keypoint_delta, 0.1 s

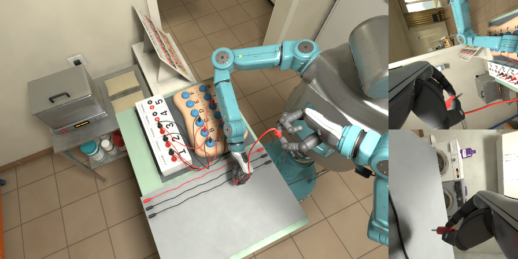R 139 959 239, -35 77 -53, 65 -21 -73, 0, tips 15 35 124, 19 56 125, 6 44 69. L 175 511 236, -85 53 -5, 6 0 -100, 2, tips 18 -34 106, 19 -57 107, 7 -45 63. Base. Camera 1896, -3 89 45, 100 3 0

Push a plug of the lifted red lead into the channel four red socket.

R492466511500500501499500501t503521492i501480491m500500498 L498508500500500508501500499t501488494i503511493m500500500 B500500500
